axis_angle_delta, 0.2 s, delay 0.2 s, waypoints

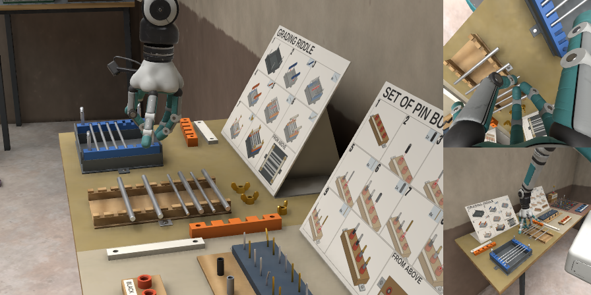R 537 -177 115, -9 1 -100, 99 -12 -9, 10, tips 0 -13 147, 112 -37 130, 8 10 147, -8 10 147, -113 -36 129. Base. Camera 145 -1547 578, 34 88 -33, 93 -37 -1

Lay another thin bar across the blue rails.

position: 0.5 -9.4 -0.3; rotation: -0.17 -0.98 -0.11 4.6; gripper: 0.9; thumb: 0.0 0.1 0.0; index: 0.0 0.0 0.0; middle: 0.0 0.0 0.0; ring: 0.0 0.0 0.0; little: 0.0 0.0 0.0
base: 0.0 0.1 0.0
